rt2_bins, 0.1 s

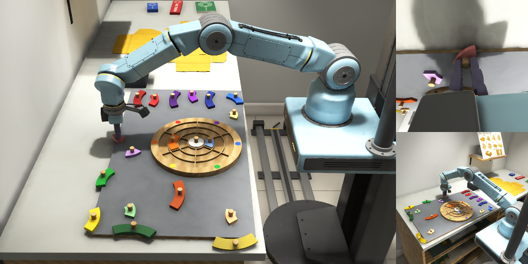R 740 103 40, 0 1 -100, 18 -98 -1, 13. Base. Camera 461 1224 859, 2 -81 -58, -100 -2 0

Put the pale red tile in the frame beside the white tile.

0 128 128 139 128 128 126 255 128 128 128
